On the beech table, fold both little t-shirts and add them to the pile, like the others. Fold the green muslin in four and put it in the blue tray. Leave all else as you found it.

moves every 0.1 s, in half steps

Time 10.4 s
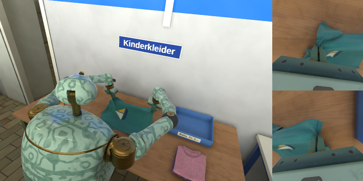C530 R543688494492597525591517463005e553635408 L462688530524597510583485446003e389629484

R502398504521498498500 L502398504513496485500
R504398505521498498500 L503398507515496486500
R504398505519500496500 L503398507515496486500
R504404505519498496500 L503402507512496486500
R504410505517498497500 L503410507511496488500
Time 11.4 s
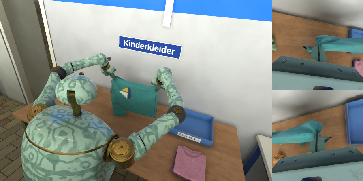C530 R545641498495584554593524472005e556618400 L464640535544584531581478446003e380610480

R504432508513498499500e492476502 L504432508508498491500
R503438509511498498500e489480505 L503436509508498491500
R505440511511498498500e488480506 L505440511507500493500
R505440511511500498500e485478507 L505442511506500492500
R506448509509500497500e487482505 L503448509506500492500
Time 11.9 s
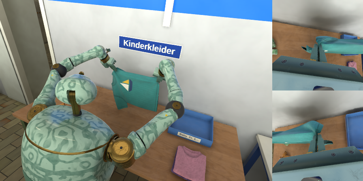C530 R546624501494578562594525476005e553611401 L465624538550579537580476445003e383604478

R504468505 L503468507
hold
R500498500
hold
hold
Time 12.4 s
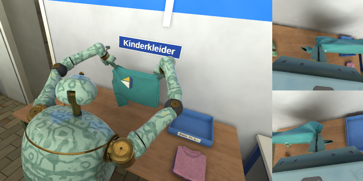C530 R547620502495577563594525477005e551610402 L466620539551577538579475444003e384603477

hold
R499498497
L498498499
hold
hold
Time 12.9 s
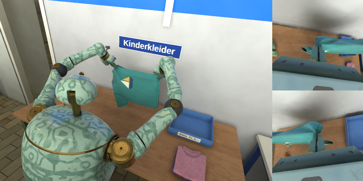C530 R547620502495577563594525477005e551610402 L466620539551577538579475444003e384603477

hold
hold
hold
R497512493499498502500 L497512493497500501500
R495526487496498502500 L494526488496500502500
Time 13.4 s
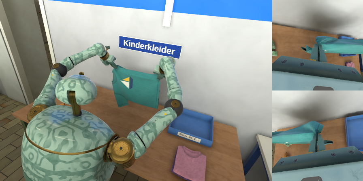C530 R546621502495577563594525477005e552611402 L466621538551577538579475445003e383604477

R493534483493500503500 L493532483493500503500
R489534480492500504500 L490534479493500503500
R488538475492500504500 L487538476492500504500
R486542471492500504500 L486542471492500504500
R485546465489500505500 L485546465489500505500
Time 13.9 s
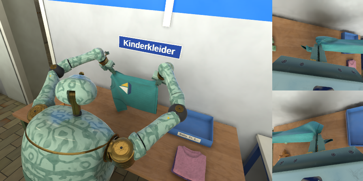C530 R544631496492581558593526475005e557615397 L463631533548581533580474446003e377607478

R482548459489498505500 L481548460489500505500
R479550454488498506500 L477550455488500506500
R476552450488500506500 L476552450487500505500
R475554449487500505500 L476554447487502505500
R474554446487498505500 L474554446487502505500
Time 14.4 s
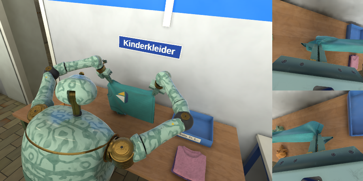C530 R538645484489586550592528472005e563620389 L458645520545586524582472449003e368611479

R474556443485498507500 L473554445487500505500
R474556443485500507500e516510467 L474556443485500507500
R474556443485500507500 L474556443485500507500
R474554443488500506500 L474554443487500505500
R474552446488500506500 L474552446487500505500
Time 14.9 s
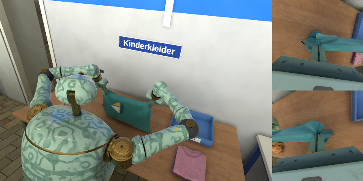C530 R531661469484591539590530469005e567624381 L451661505540591514583470453003e360615478

R478550448487500505500 L476550450488502506500
R476550450487498505500 L476550450488502506500
R477548452488498506500 L478548451489500505500e482508497
R477546452489500505500 L477546452489500505500
R480546452489500505500 L477546452488500506500
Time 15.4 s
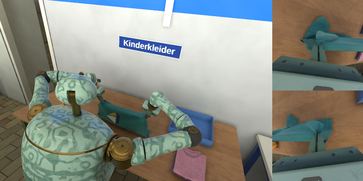C530 R525674456479593529589530466005e570629375 L445674492536593504584470455003e354619477

R478546451489500505500 L477546452488500506500
R477546452488500506500 L479546454489500505500
R479546454488500506500 L479544454488500504500
R479544454489500505500 L477544452488500504500
R477542452489500505500 L478544451489500505500
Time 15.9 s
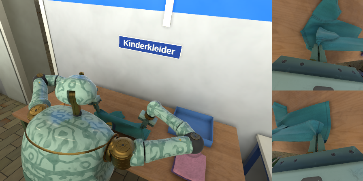C530 R520687443475595520588531463005e571634369 L439687479531595494586469459003e350624476

R478544451489500505500 L478544451489500505500
R480544452489500505500 L477544452489500505500
R479542454489500505500 L479544454489500505500
R479542454491500506500 L479542454491500503500
R479538456492500504500 L479540456492500504500
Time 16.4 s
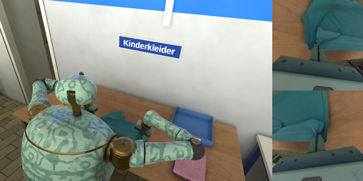C530 R514699430471595511586531460005e572639365 L433699466527595485587469462003e348630476

R486524471 L486524471495500504500
R495508489497500501500
hold
hold
hold
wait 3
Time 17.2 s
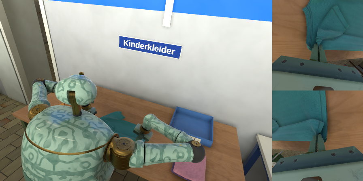C530 R512702426470595508586531459005e572640364 L431702463526595483587470462003e348631476

R492506480496500499500 L493506483498500503500
R484512460491500499500 L484512467494500508500
R482516456490498498500 L482516463495500511500
R483516461488498496500 L484516467496500509500
R487516469489500495500e498496513 L487516474498502510500
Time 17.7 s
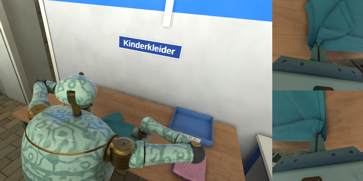C530 R509705418471596501587526458005e572641363 L428705456520596480589474463003e349632476

R490516476492500494500 L488516479498502510500
R492516480492498494500 L491516484498500510500
R494518484492498494500 L494518488498500510500
R497518491492498494500 L496518492499502512500
R499516494492500494500 L496516495500502510500
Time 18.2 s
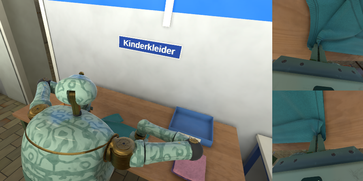C530 R507710413477597493589518457005e572641368 L426710452510597478591482462003e355632479

R499508497495500497500 L497510498
Le504496501
hold
hold
hold
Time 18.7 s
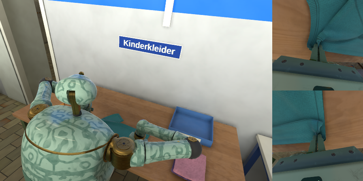C530 R507712413478597491589516457005e571642370 L426712452507597478591484462003e356632480

hold
R501500498500500500536 L498498499500500500537
hold
hold
hold
R501498498
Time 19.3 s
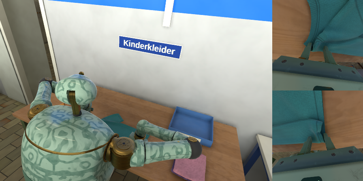C530 R507712413478597491589516457041e571642369 L426712452507597478591484462040e356632480

R502498497 L497498501
R508494496 L492494504
R513488495 L485488507
R517482493 L482482509
R521476490 L482476509
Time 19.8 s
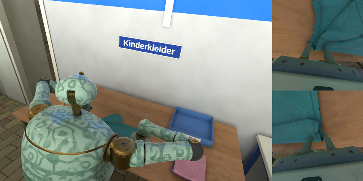C530 R510709412478597491589516457041e572640366 L423709453508597478591484462040e352631478

R522472496499500497500 L485472511502500501500
R519470504502500497500 L493470514503500499500
R520468514504500498500 L501468523506500499500
R523466526505500496500 L507466532507500497500
R527464538509500494500 L512462540509500497500
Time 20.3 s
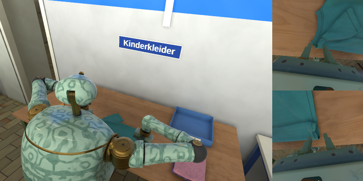C530 R516701415480598494589516457041e572636362 L422701459509598481591485461040e348626475

R530460548510500492500 L516460547512500496500
R532456556513500492500 L521456554515500496500
R534454563516500491500 L525454559515500496500
R525464551512500494500 L520462548512500496500
R513482524505500496500 L511482522
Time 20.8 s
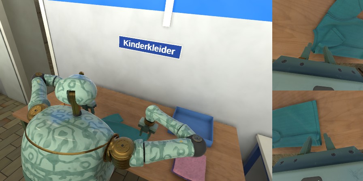C530 R524690429486599505590514459041e572632366 L427690473512599493590486460040e350621475

L502496504503500499500
R498498499
hold
L500498500
hold
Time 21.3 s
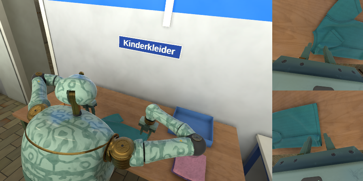C530 R524689430487599505590514459041e572632366 L427689474512599494590486459040e350621475

R501502498
hold
R498500499
hold
hold
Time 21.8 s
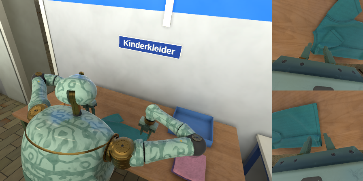C530 R524690430487599505590514459041e572632366 L428689474512599494590486459040e350620475

R503500507499488497495 L515500510502514501496
R506502516498478496500 L531500522502528504500
R507504522498476496500 L539502527502532504500
R506504519498474496500 L539502527502532504500
R505502518499474494500 L536502525503532502500
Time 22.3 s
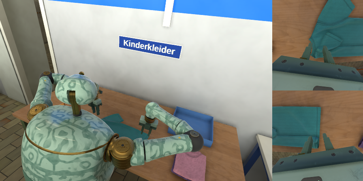C530 R526691434489599501597511478036e571632371 L436690480507599493577490438036e360620479

R505502518499474494500 L535502524503532502500
R506504516498476496500 L535502524503532502500
R506506516498476496500 L533504523502532504500
R504506515498476496500 L531504522502530501500
R504506515498476496500 L531504522502530501500
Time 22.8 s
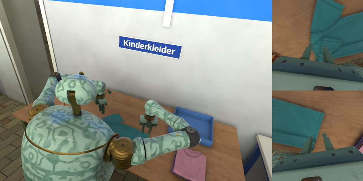C530 R527692439493600497600507501036e569633378 L445691486503600493556492417036e372623483

R504506515499474497500 L531506522503530502500
R504506515499476497500 L531506519502530501500
R503506514498476499500 L528504519502530501500
R503506514498476499500 L526506518502528501500
R504506512499476497500 L526506518502528501500
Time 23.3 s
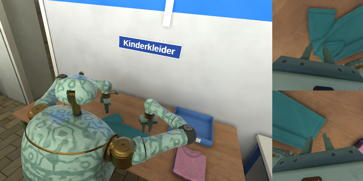C530 R528694443495600495597506524036e568634383 L453693492499600493531494405036e382626484

R504508512499478497500 L526506515502528501500
R502508511500478500500 L524506514500528500500
R503506509500476500500 L523506513500528500500
R503506509500476500500 L520508514500528500500
R502508511500476500500 L520508514500530500500
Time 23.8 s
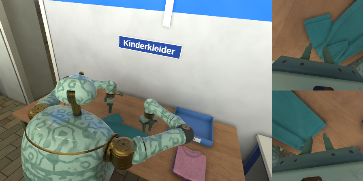C530 R529697446497600493589506545036e567637386 L459695496497600493504493400036e391630484

R502510511499476502500 L521510512500532500500
R503510509499474502500 L521510512500532500500
R502512508499472502500 L521512512498532499500
R502510511501472503500 L520512514498532499500
R502512511501472503500 L520514514497534501500
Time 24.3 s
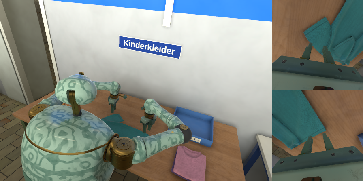C530 R530700449496600492575508566036e565640389 L465699500495600492473491404036e398635484

R502512508499472502500 L521512512498534499500
R502512508499472502500 L519514511498532499500
R502514508499474504500 L516516511498530499500
R502514508499476504500 L516516509498528499500
R501514506501478503500 L516516509498528499500
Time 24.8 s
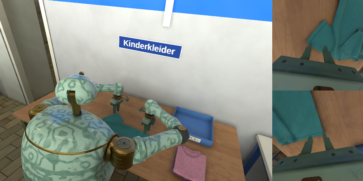C530 R530704452495599489556511582036e564644391 L470703503493599491446489416036e406641482

R501514506501480503500 L514516507498526499500
R501514506501482503500 L513516506500522500500
R499516504499484502500 L511518505500518500500
R501514503500488500500 L508516506498514499500
R501514503502492501500 L505516503498510499500
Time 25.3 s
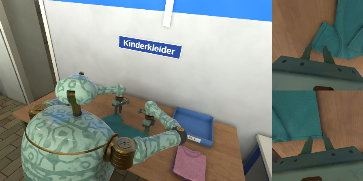C530 R530708453495599489543512590036e563647393 L473708505492599491432487428036e412645480

R499514502502494501500 L504516501
R500516500 L504516501503502499500
R498518499 L502518501
R498518499 L500518500500500500500
R500516500 L500516500
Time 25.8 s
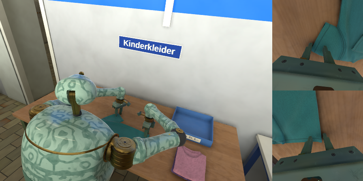C530 R530713454495599489541512590036e562650393 L474713506491599491431488429036e414648478

R501514498 L501514498
R499512497 L501512498
R498506499
hold
hold
